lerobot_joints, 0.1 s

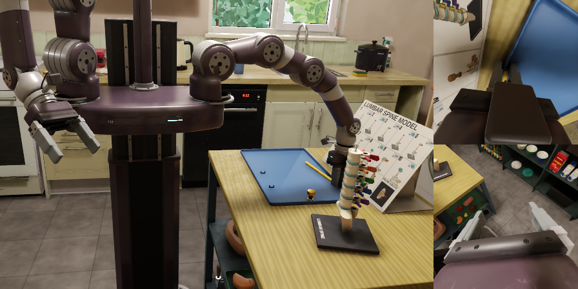R joints 41 -8 51 137 97 52 -10, 298 -163 303, 58 53 -62, 74 -65 13, 94. L joints 96 79 21 41 0 39 -87, 8 689 17, 0 -1 -100, 14 -99 0, 18. Torso joints 840. Base. Camera 1101 -47 627, -90 23 -36, 22 97 4
{"right_j1.pos": 40.8, "right_j2.pos": -7.8, "right_j3.pos": 50.8, "right_j4.pos": 137.4, "right_j5.pos": 96.9, "right_j6.pos": 51.7, "right_j7.pos": -10.1, "right_grip.pos": 100, "left_j1.pos": 95.9, "left_j2.pos": 79.2, "left_j3.pos": 21.0, "left_j4.pos": 40.9, "left_j5.pos": -0.2, "left_j6.pos": 39.1, "left_j7.pos": -87.4, "left_grip.pos": 19, "t1.pos": 839.7, "forward.pos": 0.0, "left.pos": 0.0, "turn_left.pos": 0.0}

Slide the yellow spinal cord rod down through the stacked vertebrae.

{"right_j1.pos": 40.8, "right_j2.pos": -7.8, "right_j3.pos": 50.8, "right_j4.pos": 137.4, "right_j5.pos": 96.9, "right_j6.pos": 51.7, "right_j7.pos": -10.2, "right_grip.pos": 100, "left_j1.pos": 95.9, "left_j2.pos": 79.2, "left_j3.pos": 21.1, "left_j4.pos": 41.0, "left_j5.pos": -0.2, "left_j6.pos": 39.0, "left_j7.pos": -87.4, "left_grip.pos": 0, "t1.pos": 839.7, "forward.pos": -0.2, "left.pos": -0.1, "turn_left.pos": 0.0}
